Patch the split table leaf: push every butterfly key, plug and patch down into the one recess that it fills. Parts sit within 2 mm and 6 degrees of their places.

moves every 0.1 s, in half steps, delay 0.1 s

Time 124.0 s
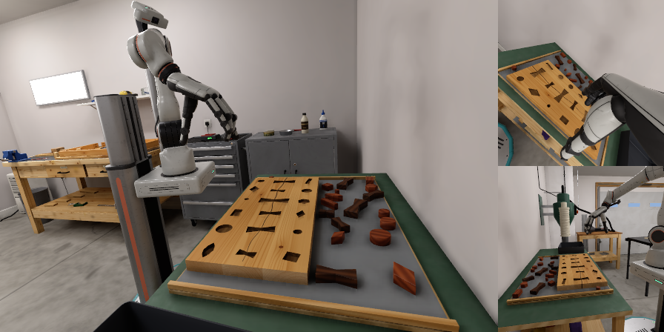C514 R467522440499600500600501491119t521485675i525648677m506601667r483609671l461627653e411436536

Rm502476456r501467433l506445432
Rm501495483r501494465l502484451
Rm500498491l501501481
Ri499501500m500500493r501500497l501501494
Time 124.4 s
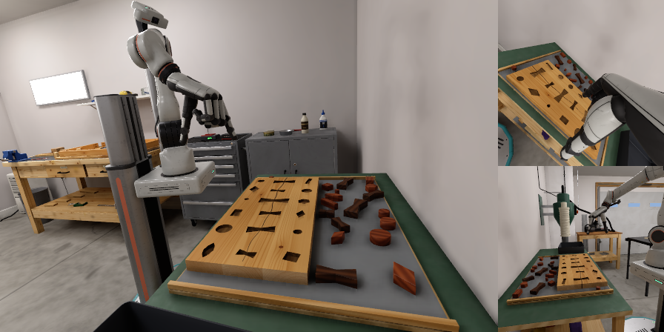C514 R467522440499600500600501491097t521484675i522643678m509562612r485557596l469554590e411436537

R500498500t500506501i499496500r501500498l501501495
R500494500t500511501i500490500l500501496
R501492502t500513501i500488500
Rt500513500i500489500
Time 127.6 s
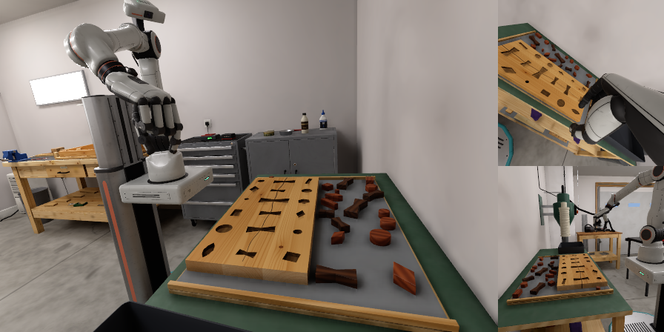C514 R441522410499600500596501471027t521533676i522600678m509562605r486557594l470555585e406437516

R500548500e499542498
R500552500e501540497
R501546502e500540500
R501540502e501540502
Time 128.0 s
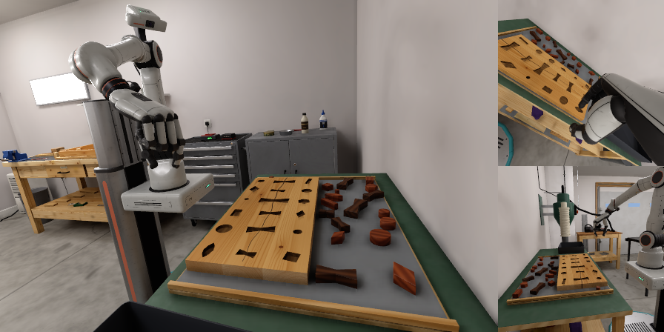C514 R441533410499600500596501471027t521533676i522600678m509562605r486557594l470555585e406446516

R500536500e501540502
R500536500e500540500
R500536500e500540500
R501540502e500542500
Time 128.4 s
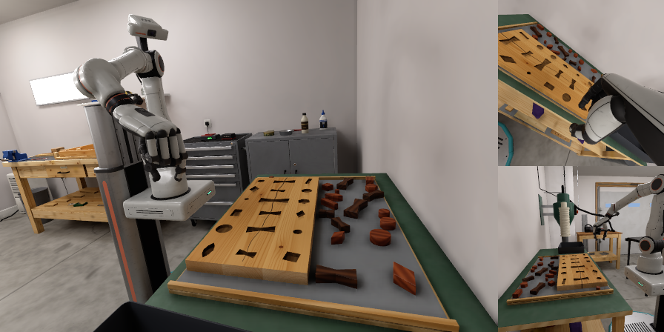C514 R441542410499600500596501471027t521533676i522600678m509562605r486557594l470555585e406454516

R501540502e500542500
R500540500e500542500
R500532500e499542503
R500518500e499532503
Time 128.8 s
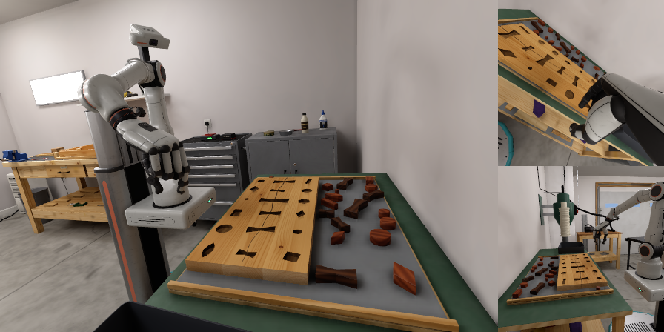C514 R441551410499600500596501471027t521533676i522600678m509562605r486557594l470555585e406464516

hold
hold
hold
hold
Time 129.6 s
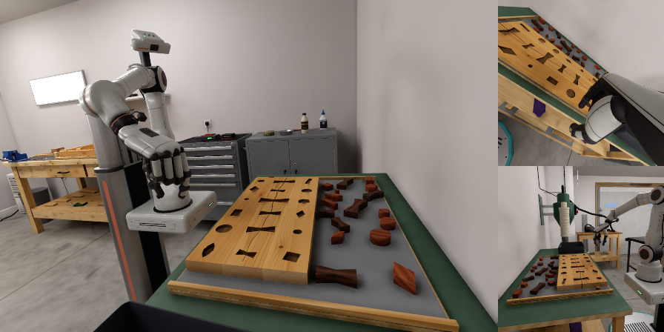C514 R442553411499600500596501471026t521533676i522599678m509562605r486557594l470555585e406468516

R570510519499486498500t500502500i500498500m500500501r500499500l500500499
R586512523499484498500t500503499i500496499m499500500r500500499
R594514526501482497500t500499501i500501501m500500502r500500502l500500502
R599514525500482496500t500501500i500498500r500501500l500500501
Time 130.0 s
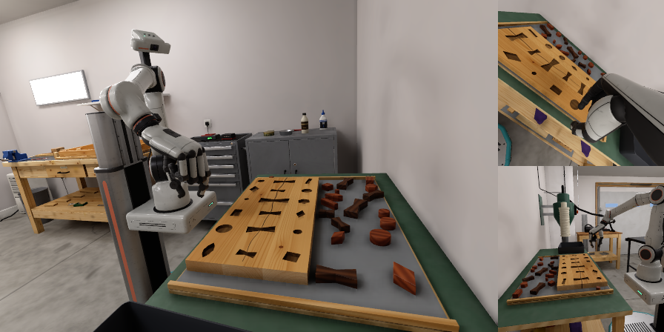C514 R456555414499600500598501481019t522538676i522595678m509561605r486557593l470555584e405468515

R598514524500482496500t500505500i500494499m500500497r500501497l501501498
R597514526500482496500t500499500i499501500m500501500r500500501l501500500
R597516526500482496500m500500501
R599516525499482494500
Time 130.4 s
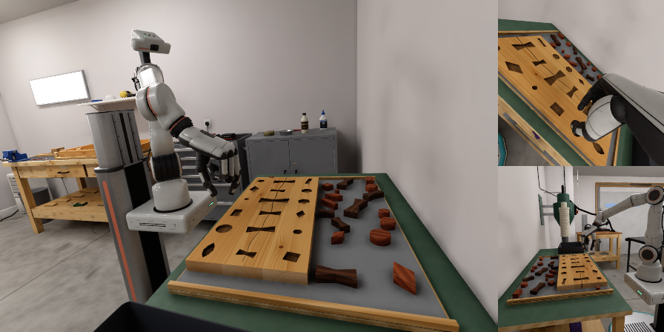C514 R478559420499600501600501495015t522540676i522592677m509562603r486558592l470556583e406467508

R599514525499482494500
R597514526500482496500
R597516526500482496500
R599518525500482496500
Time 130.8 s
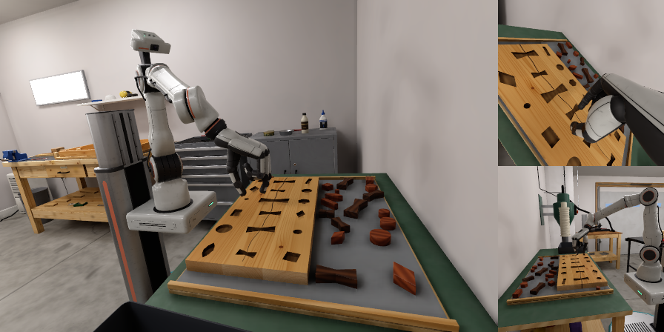C514 R499562425500600500600500509021t521537676i521596678m509562606r486557594l470556584e412468500

R599516525502480495500
R596516525501482493500
R599518525501482493500
R597518526500482496500
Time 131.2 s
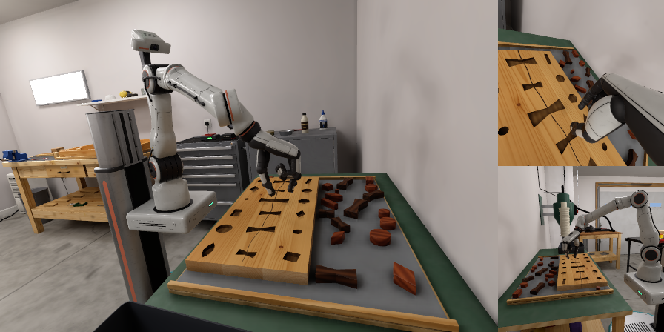C514 R521566431501600501597499523021t521537676i521596678m509562606r486557594l470556584e423471490

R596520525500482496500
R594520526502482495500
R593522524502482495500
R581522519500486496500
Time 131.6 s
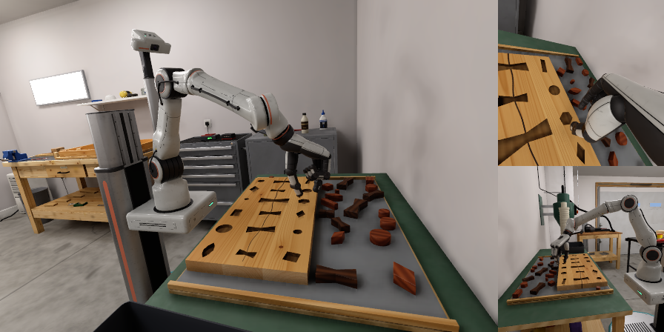C514 R542571436502600502593498537021t521537676i521596678m509562606r486557594l470556584e437477483

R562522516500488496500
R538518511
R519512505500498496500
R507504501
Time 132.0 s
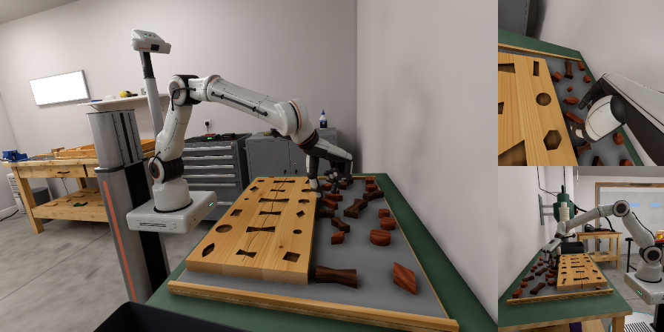C514 R556576440502600502589497545021t521537676i521596678m509562606r486557594l470556584e448484478

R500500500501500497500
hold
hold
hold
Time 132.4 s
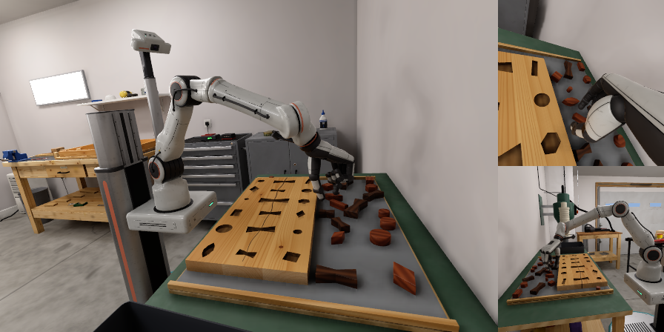C514 R557577440503600503589496545021t521537676i521596678m509562606r486557594l470556584e448484478

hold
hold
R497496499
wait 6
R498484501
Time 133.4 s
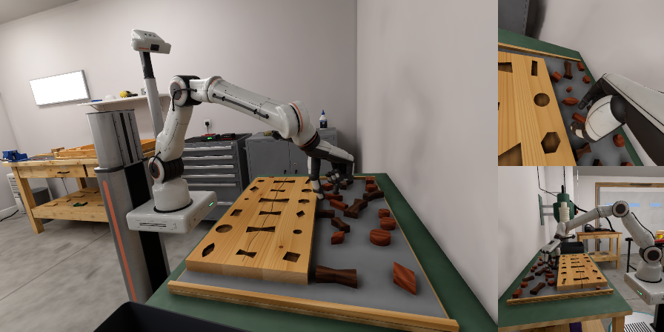C514 R557577440504600503589496545021t521537676i521596678m509562606r486557594l470556584e448484478

R498466501
R497440499
R496422500500502500500
R494408497500506500500
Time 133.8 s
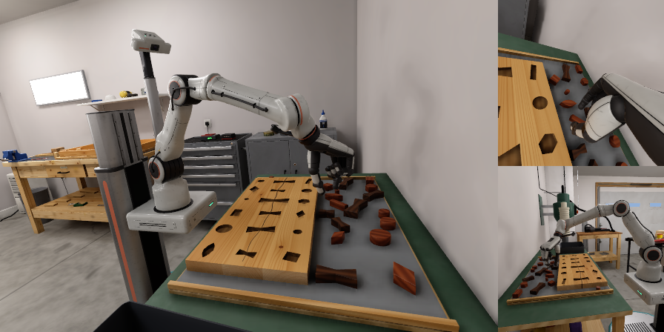C514 R557570440504600503589495545021t521537676i521596678m509562606r486557594l470556584e447483479

R491408489500510500500
R486424478500518500500
R482452471500528500500
R479476466500534500500
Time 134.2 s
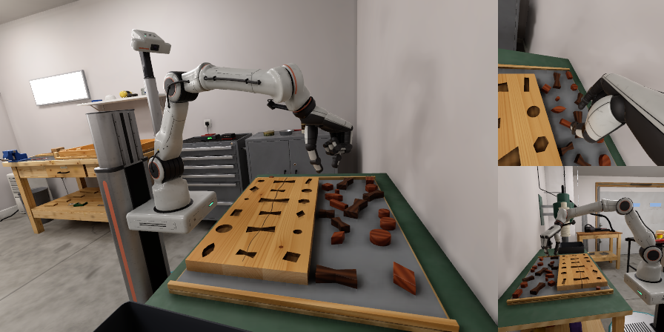C514 R556551437505600502593495537021t521537676i521596678m509562606r486557594l470556584e442480481

R475492463500536500500
R474500462500536500500
R477500462498536501500
R477498462498536501500
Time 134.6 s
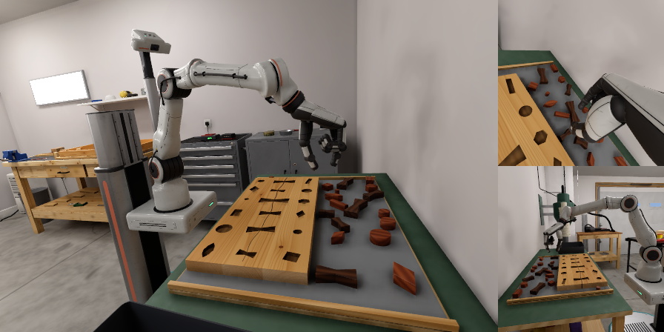C514 R551549429505600502599495511021t521537676i521596678m509562606r486557594l470556584e436476485

R475498463497536499500
R474498462497536499500
R475498463498536501500
R477498462498536501500
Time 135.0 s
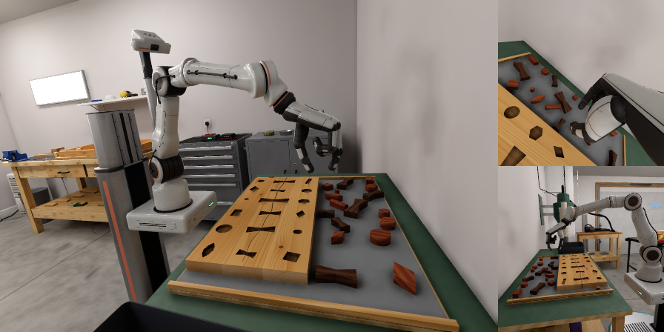C514 R546549421505600500599495484021t521537676i521596678m509562606r486557594l470556584e431474488

R477498462496536500500
R475498463497536502500
R476500465498534501500
R480500468498530501500
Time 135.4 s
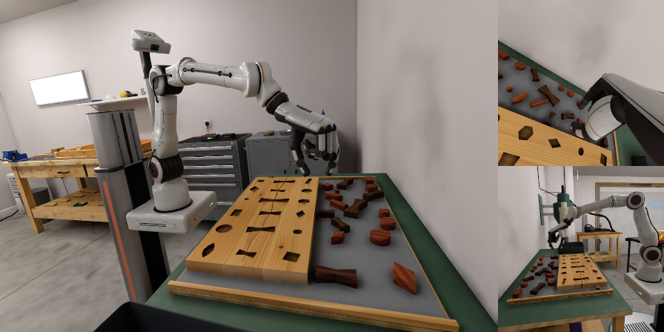C514 R541548412505600498590495457021t521537676i521596678m509562606r486557594l470556584e428472490

R483498473497526502500
R488498482497520502500
R492500490497512502500
R495500496
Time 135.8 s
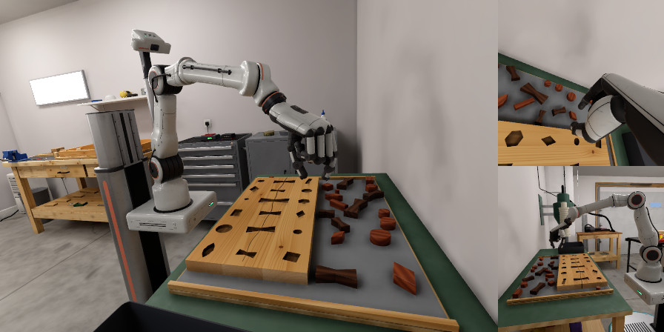C514 R538548406504600497580495440021t521537676i521596678m509562606r486557594l470556584e427472490

hold
R498498501500500500500
hold
hold
R501502506500496500500
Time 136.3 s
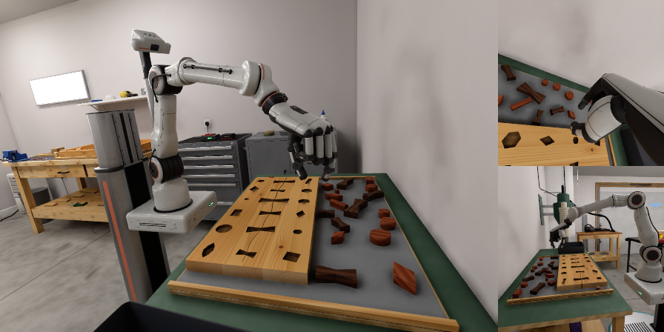C514 R537549405504600497579495439021t521537676i521596678m509562606r486557594l470556584e428472490

R506506510500490500500
R512510518500482500500
R517514523500474500500
R522518527500470500500
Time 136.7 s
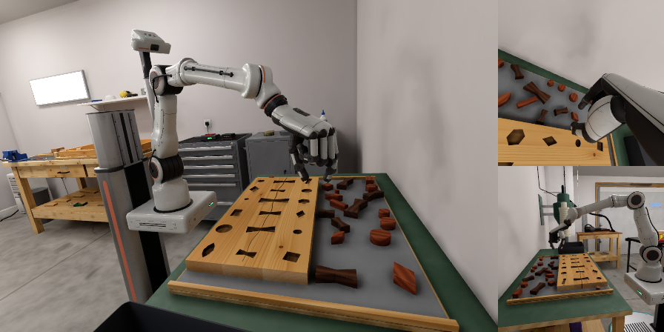C514 R540551408503600497585495447021t521537676i521596678m509562606r486557594l470556584e428472490

R525520529501468497500
R526522531501466497500
R525522532502466499500
R525522532502466499500
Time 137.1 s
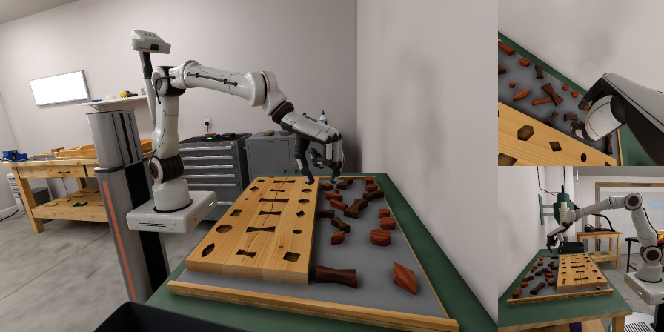C514 R546555414504600497595495470021t521537676i521596678m509562606r486557594l470556584e431474487

R525522529501466497500
R525522529502466499500
R525524532502466499500
R525524532502466499500
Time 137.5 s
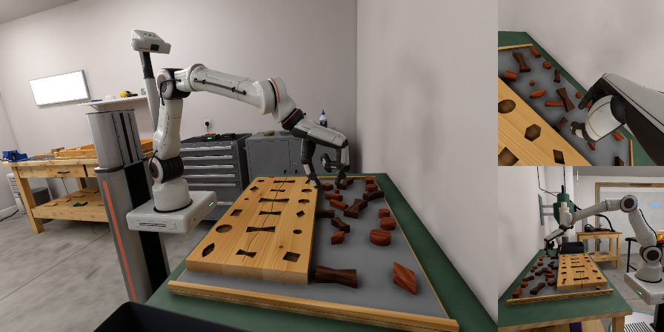C514 R552561421504600498600496495021t521537676i521596678m509562606r486557594l470556584e436476484

R525524532502466499500
R526526531502466499500
R526528531502466499500
R525528529502468499500
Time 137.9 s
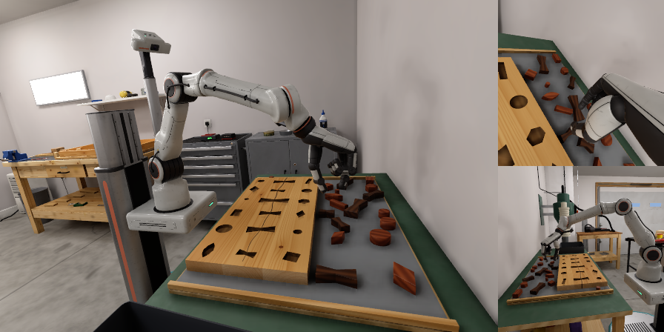C514 R557567428504600500598496521021t521537676i521596678m509562606r486557594l470556584e443481479

R523530529502468499500
R519530526502472499500
R515528519502480499500
R509522511502488499500
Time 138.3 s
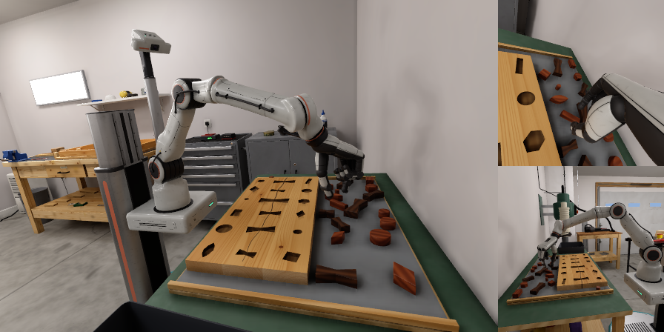C514 R562574434504600501590496543021t521537676i521596678m509562606r486557594l470556584e451487475

R504514507502494499500
R499506503
R498500501
hold
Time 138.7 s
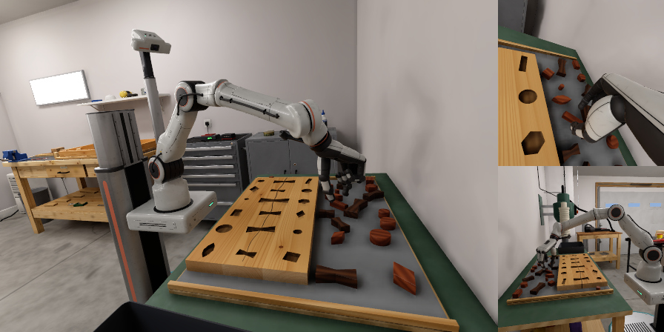C514 R564577435504600502588496547021t521537676i521596678m509562606r486557594l470556584e453489474

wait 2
R498508501t500505500i500495500
R498518501i500494500
R497520499i500494500
R497516499t500503501i500494500
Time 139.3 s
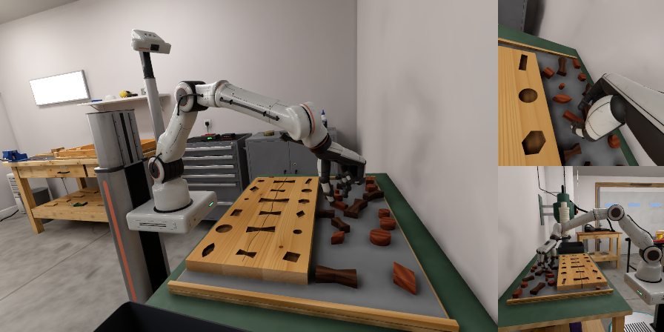C514 R564578435504600502588495546018t521539676i522594678m509561605r486557594l470556584e453490474

R498516501t500503501
R498516501t500504500
R498508501t500503499i501497499r500500499
Rt500502500i500499500
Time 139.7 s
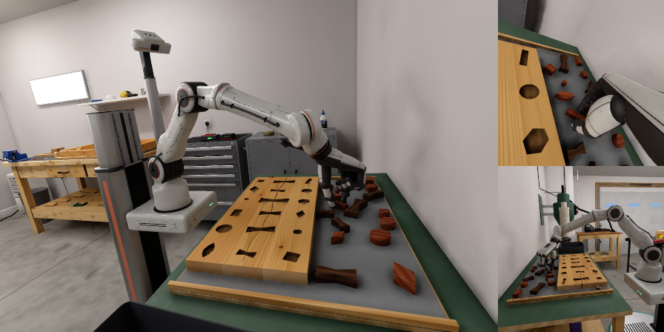C514 R563583435504600502588495546009t522544677i522587678m509561605r486557594l470556584e454490473

hold
Rt500502500i500498500
Rt500506500i501494500
hold
Rt499505500i500495500
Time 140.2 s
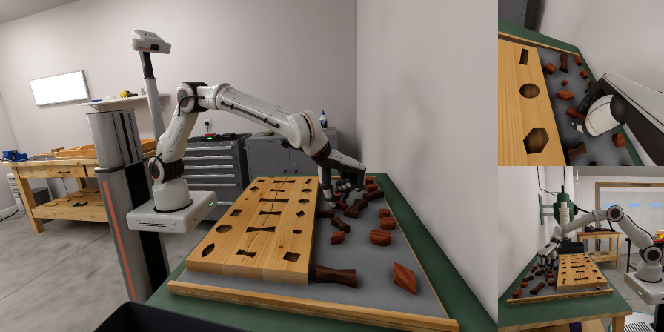C514 R563583435504600502588495546004t522547677i523584678m509561605r486557594l470556584e454490473

Rt500503499i500497499
Rt500508497i501492497m500500497r500500497l500500498
Rt501512495i502488495m500499495r500500496l501500496
Rt501513496i502488496r500500496
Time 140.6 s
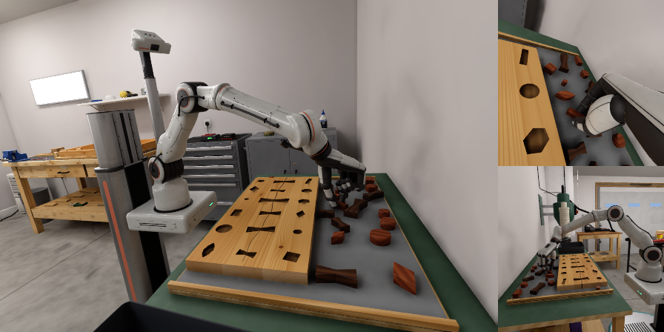C514 R563583435504600502588495546001t521549677i522582679m509561605r486557593l470556584e454490473

Rt501513496i502488496m500500495r500500496l501501496
Rm500500495r500500496l501501496
Rr500500496
Rm500500496r500501496l500501497
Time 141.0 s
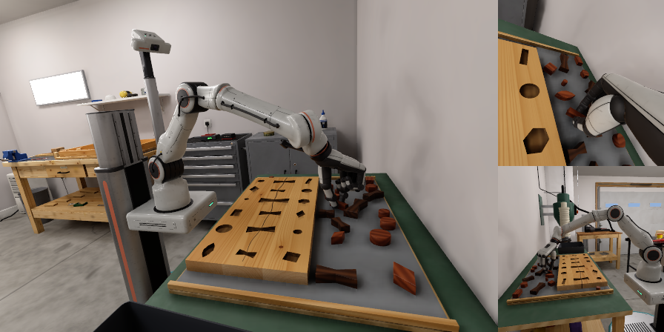C514 R563583435504600502588495546000t521550676i523581678m509561598r486557587l470557579e454490473

Rm500500496r500501496l500501497
R500496500
R498484501m500500496r499501497l500501497
R497466504
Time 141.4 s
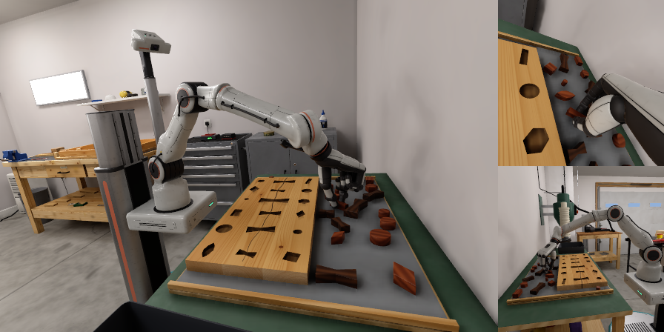C514 R564583435504600502588495546000t521550676i523581678m509561594r487558583l470558575e454490473

R497444511500506500500t502513496m500501497r499502498
R493436524501512502500m500502498l500501499
R488450544500522500500
R486472561500532500500m500501498r500502499
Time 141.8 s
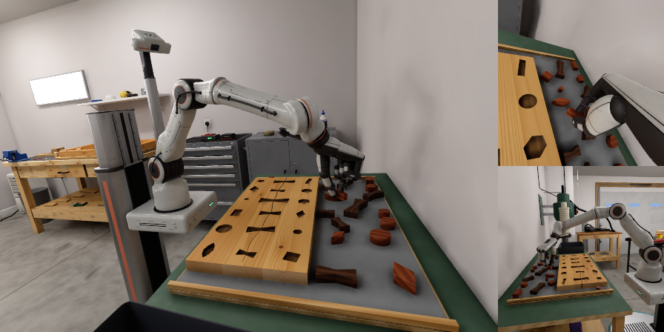C514 R563573437504600502591495542000t521550676i523581678m509563590r486559581l469559573e451486477

R484488571500538500500
R482496571500538500500
R482500571498536501500
R484500571498536501500
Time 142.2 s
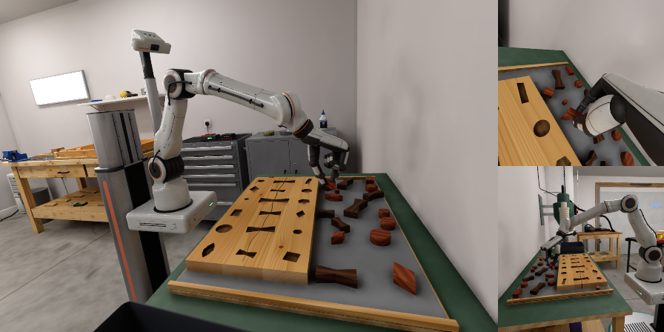C514 R560569451505600502599495516001t521550676i523581678m510564589r486561580l469559572e439476490

R484498566498534501500
R483498560498530501500
R485498556500528500500
R487498551500528500500
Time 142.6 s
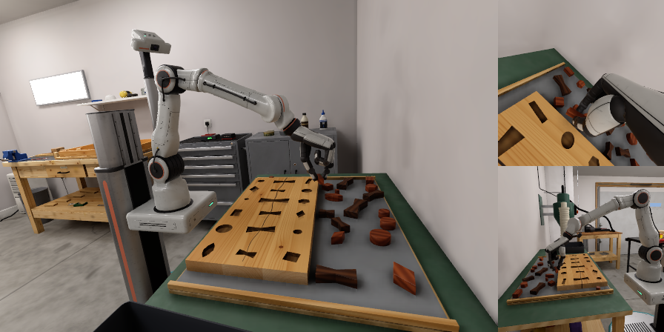C514 R557570466504600499599496490001t521550676i523581678m510564589r486561580l469559572e430471499

R488498548498526501500
R488500548499526503500
R490500549501526502500
R489502550500526500500
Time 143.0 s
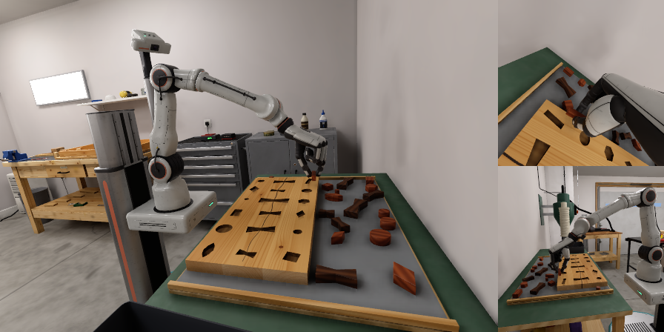C514 R555569475505600498596495473001t521550676i523581678m510564589r486561580l469559572e424469504

R489510543498524501500
R491522537498520501500
R495524524501514502500
R496520509
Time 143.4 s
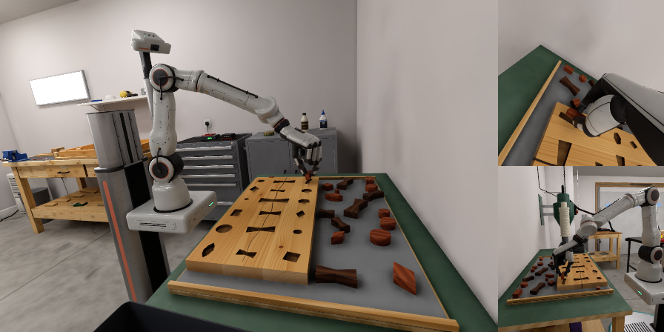C514 R552572486504600497589495454001t521550676i523581678m510564589r486561580l469559572e423469507

R498510501
R497502499
R497498499
hold
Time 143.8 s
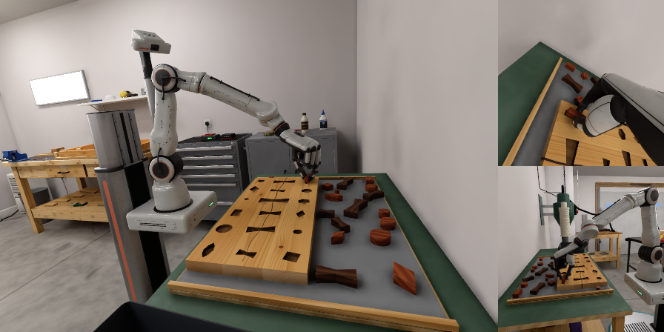C514 R552575488503600497588496452001t521550676i523581678m510564589r486561580l469559572e424469507

hold
R498500501499500498500
R499502503498498497500
R498504501
R497504499
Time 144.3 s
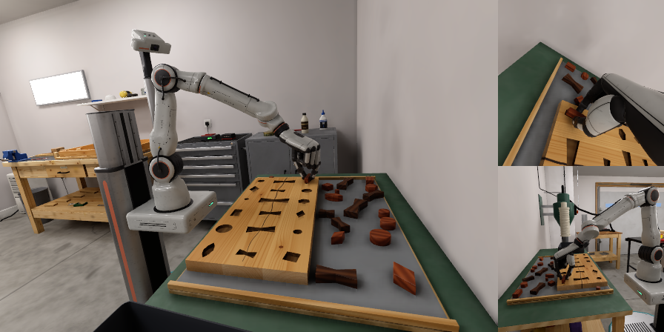C514 R552575488505600497588495452001t521550676i523581678m510564589r486561580l469559572e424469508

R497504499
R497504499
hold
hold
